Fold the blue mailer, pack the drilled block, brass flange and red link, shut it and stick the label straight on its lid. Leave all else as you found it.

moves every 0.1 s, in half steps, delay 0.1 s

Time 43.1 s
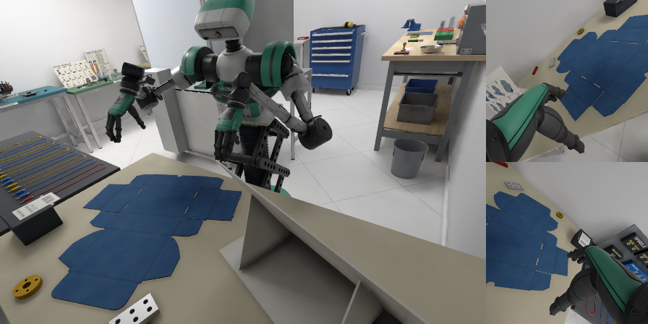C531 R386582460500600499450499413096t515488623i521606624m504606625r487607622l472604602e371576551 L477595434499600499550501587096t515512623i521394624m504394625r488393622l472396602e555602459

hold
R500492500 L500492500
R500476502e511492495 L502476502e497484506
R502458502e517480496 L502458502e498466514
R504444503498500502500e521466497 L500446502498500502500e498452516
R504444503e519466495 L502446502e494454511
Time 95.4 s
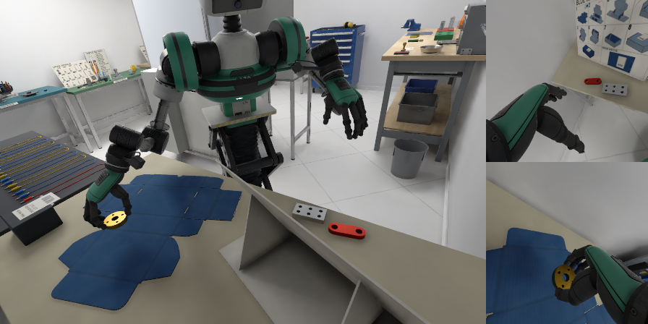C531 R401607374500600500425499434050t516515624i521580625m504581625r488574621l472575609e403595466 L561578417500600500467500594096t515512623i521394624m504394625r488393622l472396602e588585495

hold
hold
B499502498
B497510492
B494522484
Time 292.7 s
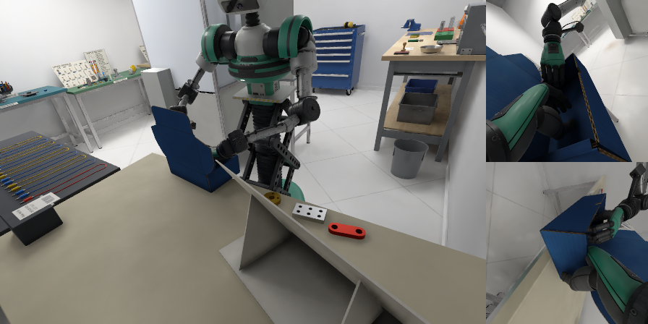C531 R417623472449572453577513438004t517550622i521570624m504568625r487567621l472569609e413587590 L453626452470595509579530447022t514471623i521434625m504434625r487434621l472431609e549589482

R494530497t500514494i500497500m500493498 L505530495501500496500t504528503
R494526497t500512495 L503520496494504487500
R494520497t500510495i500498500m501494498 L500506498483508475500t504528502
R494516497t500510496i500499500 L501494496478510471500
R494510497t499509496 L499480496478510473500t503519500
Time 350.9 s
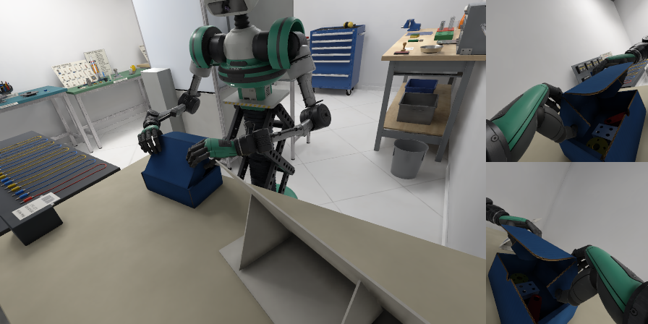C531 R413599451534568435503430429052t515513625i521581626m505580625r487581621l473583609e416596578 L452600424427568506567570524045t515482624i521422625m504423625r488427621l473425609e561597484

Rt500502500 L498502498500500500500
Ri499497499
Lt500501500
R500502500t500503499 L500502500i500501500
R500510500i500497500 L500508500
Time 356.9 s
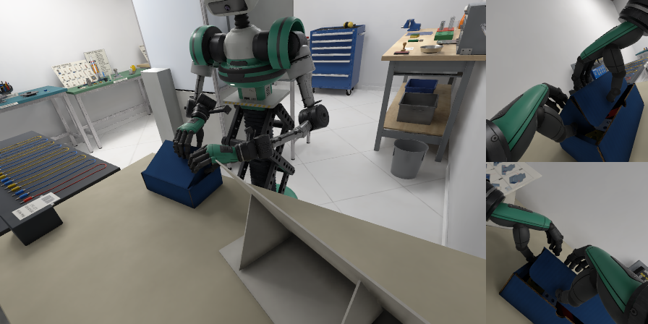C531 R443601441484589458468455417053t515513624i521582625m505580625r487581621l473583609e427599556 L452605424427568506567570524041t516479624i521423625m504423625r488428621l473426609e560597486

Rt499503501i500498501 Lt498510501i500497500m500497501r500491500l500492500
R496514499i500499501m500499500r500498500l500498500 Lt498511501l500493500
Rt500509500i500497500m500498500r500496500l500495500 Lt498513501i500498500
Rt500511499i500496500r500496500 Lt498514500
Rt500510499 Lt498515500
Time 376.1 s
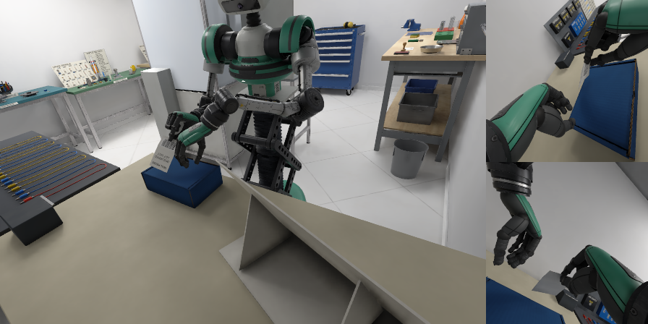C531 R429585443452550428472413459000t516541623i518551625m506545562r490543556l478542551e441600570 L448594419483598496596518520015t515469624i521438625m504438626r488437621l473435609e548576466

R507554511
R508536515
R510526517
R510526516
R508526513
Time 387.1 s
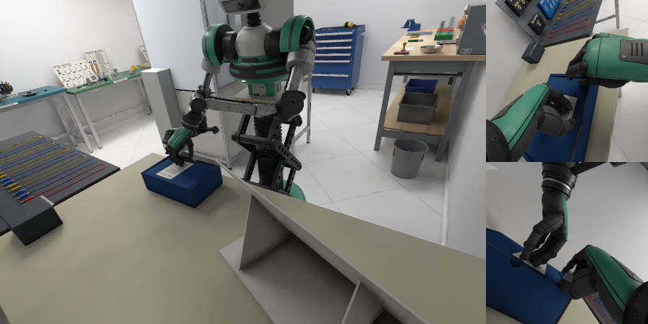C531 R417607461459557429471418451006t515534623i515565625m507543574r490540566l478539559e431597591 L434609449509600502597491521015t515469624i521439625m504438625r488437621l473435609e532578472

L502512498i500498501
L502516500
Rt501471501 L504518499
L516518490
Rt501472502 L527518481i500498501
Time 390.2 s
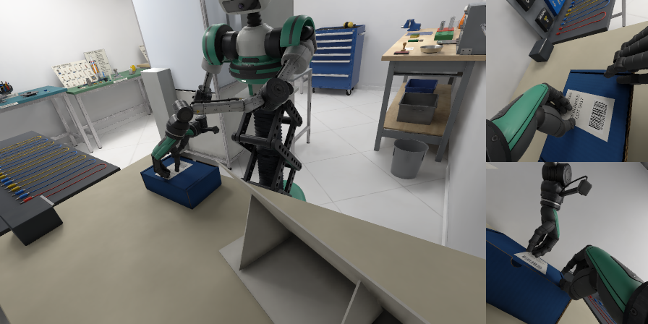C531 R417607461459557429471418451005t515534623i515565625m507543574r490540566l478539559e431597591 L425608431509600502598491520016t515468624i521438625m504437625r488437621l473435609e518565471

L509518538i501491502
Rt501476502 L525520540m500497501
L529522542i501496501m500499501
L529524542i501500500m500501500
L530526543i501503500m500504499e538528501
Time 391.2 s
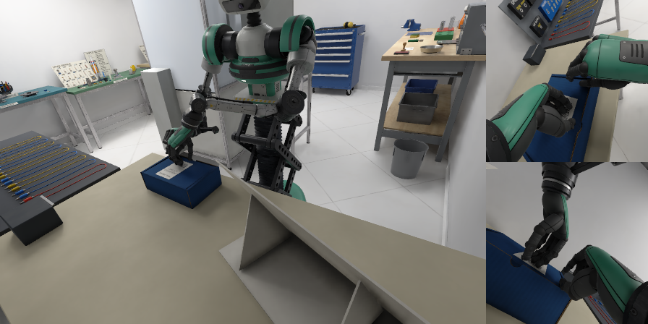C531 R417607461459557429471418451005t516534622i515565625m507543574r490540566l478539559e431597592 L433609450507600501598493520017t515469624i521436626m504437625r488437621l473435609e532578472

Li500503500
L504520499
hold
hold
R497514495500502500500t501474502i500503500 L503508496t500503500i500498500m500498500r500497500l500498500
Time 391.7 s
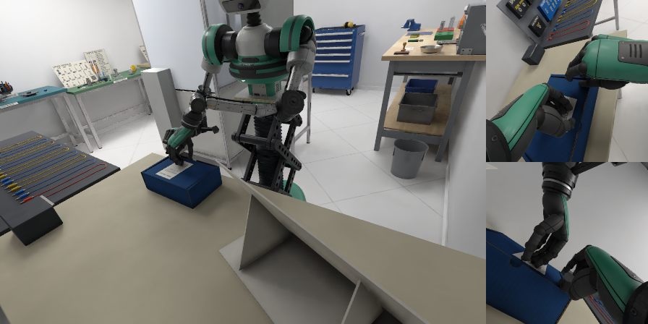C531 R417607461459557429471418451005t516534623i515565625m507543574r490540566l478539559e431597592 L433609450508600502598492520015t515469624i521439626m504437625r488437621l473435610e532578472

R499498496500504500500t501467500i500508500 L503496496t500508500i500491500m500492500r500492500l500492500
R500484498t501461498i500512500e496498497 L501486496t500513500i500485499m500487500r500487500l500489500
R504478503500502502500t500464497e492496499 L503474496t500517500i500478499m500486500r500486500l501487500
R503474505t500471497 L513464492t500518500i500481500m500484500r500484500l500483499
R502468502t497480497 L528458486500502500500t500513500m500487500r500487500l500489500
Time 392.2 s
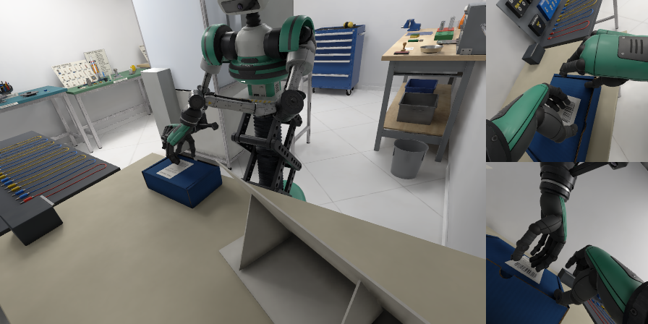C531 R417602461458558430470418451037t518508623i515577625m507543574r490540566l478539559e430597591 L434605449510599502598490520048t515484624i521419625m504423625r488422622l473421610e532577471

R500462500t498488498 L535456479i500496500l500494500
R499458504500500500500t500501501 L540458475
R493458535507496495500t501518503 L563466470497494506500l500498499
R488458571516492490500t500520503e441450563 L587472466496488514500
R489456591520490489500t499517501 L602474464496484518500
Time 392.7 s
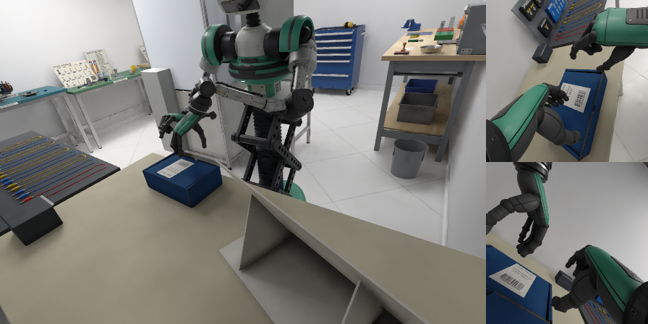C531 R416592466460561431469421448042t516503624i515577625m507543574r490540566l478539559e426594593 L446595442507600501597493522067t515494624i521412625m504412625r488411622l473412609e540575467

R492460588520490489500 L604474462494482517500
R497476554513492494500t499504500 L604476462494482517500
R500492518506496497500 L602478462496482518500
L602478460496482518500
L596478463496484516500
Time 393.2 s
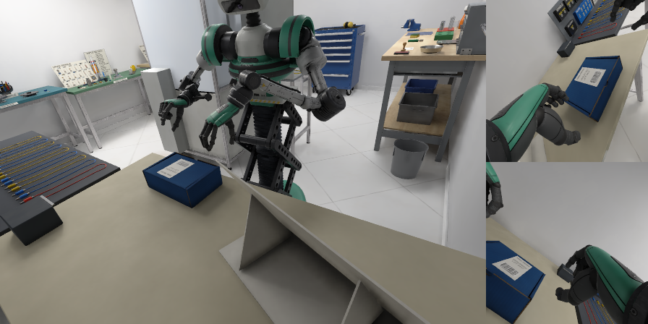C531 R416586480469571437468429437030t515516624i515577625m507543574r490540566l478539559e413580608 L473588432490599495592512537067t515494624i521412625m504412625r488411622l474413610e568579470

L560484478497490510500
L521494493
hold
hold
hold
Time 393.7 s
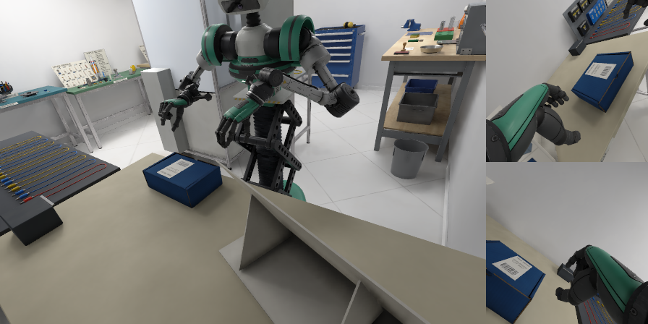C531 R415586480469571437468429437030t515516624i515577625m507543574r490540566l478539559e413580608 L483585428484598492589518542067t515494624i521412625m504412625r488411622l474413610e582578474

hold
R502498502
R503498505 L502502500
R503498505
hold
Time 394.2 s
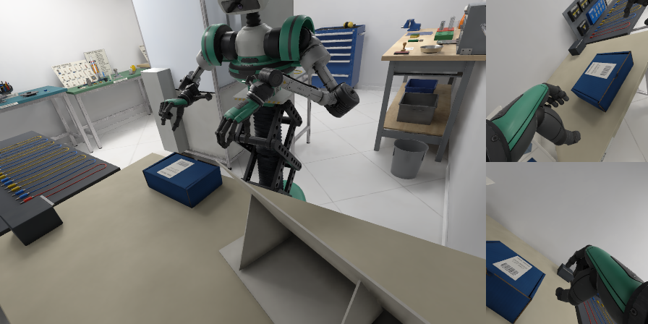C531 R416585481469571437468429437030t515516624i515577625m507543574r490540566l478539559e413580608 L483585428484598492589518542067t515494624i521412625m504412625r488411622l474413610e582578473

hold
hold
hold
hold
hold
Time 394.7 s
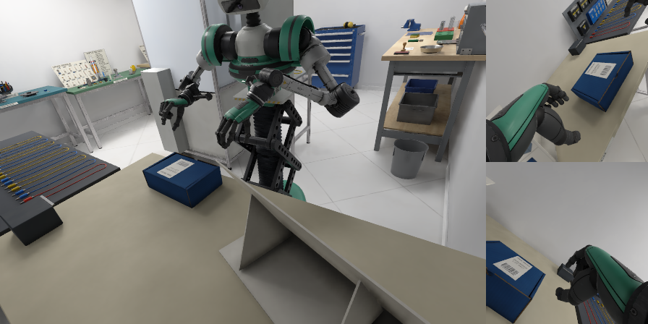C531 R416585481469571437468429437030t515516624i515577625m507543574r490540566l478539559e413580608 L483585428484598492589518542067t515494624i521412625m504412625r488411622l474413610e582578474

hold
hold
hold
hold
hold
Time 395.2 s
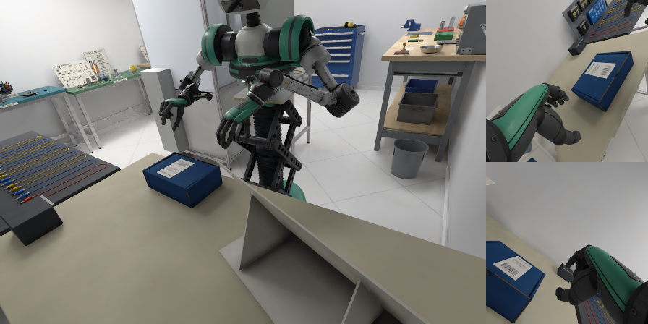C531 R416585481469571437468429437030t515516624i515577625m507543574r490540566l478539559e413580608 L483585428484598492589518542067t515494624i521412625m504412625r488411622l474413610e582578474

done
